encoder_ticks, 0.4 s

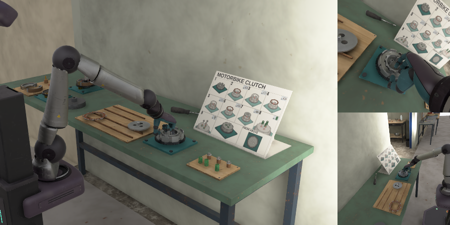R joints 37 15 13 108 36 29 -46, 526 -128 51, 3 15 -99, 100 -7 2, 13, tips 17 28 106, 17 68 107, 7 44 71, -10 41 61, -21 39 57. Torso joints 540. Base. Camera -635 -1314 787, 66 66 -36, 70 -71 0
2471,2214,2199,3276,2459,2372,1525,13,17,28,106,17,68,107,7,44,71,-10,41,61,-21,39,57,540,0,0,2048

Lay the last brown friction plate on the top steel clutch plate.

2468,2209,2197,3272,2453,2380,1533,12,17,27,106,17,66,107,7,43,74,-10,41,65,-21,39,59,540,0,0,2048
